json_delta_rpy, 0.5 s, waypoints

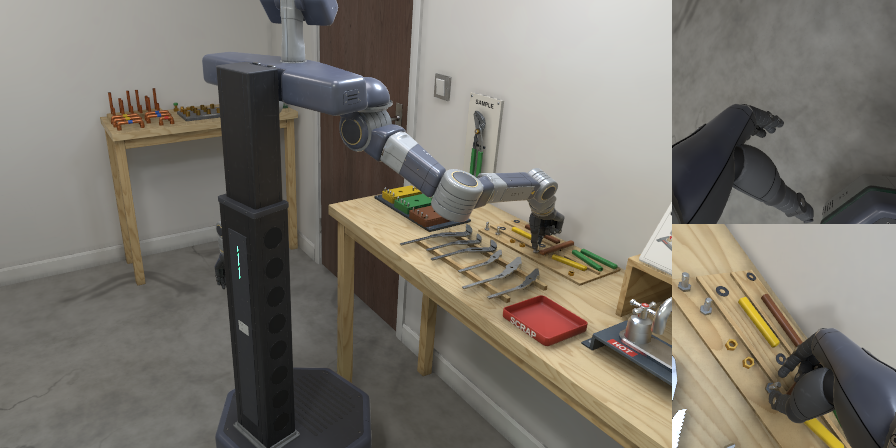R 483 -502 890, 0 0 -100, 99 16 0, 9, tips 15 29 124, 15 63 125, 6 44 74, -10 41 66, -21 39 60. L 107 468 496, -9 -47 -88, -15 -87 48, 96, tips 15 12 123, 21 -106 124, 4 -106 125, -13 -107 122, -28 -104 102. Base. Camera -947 -1185 1612, 63 66 -41, 72 -69 0

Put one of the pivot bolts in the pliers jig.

{"right": {"position": {"x": 0.0, "y": -0.5, "z": -7.6}, "rotation": {"roll": -0.1, "pitch": 0.0, "yaw": 0.0}, "grip": 0.03, "thumb": {"thumb_x": 0.0, "thumb_y": 5.0, "thumb_z": 0.0}, "index": {"index_x": 0.0, "index_y": -5.0, "index_z": 0.0}, "middle": {"middle_x": -0.1, "middle_y": -0.1, "middle_z": -0.8}, "ring": {"ring_x": 0.0, "ring_y": 0.0, "ring_z": 0.1}, "little": {"little_x": 0.2, "little_y": 0.0, "little_z": 0.1}}, "left": {"position": {"x": -0.2, "y": -0.2, "z": 0.1}}, "base": {"forward": -0.2, "left": -0.2, "turn_left": 0.0}}
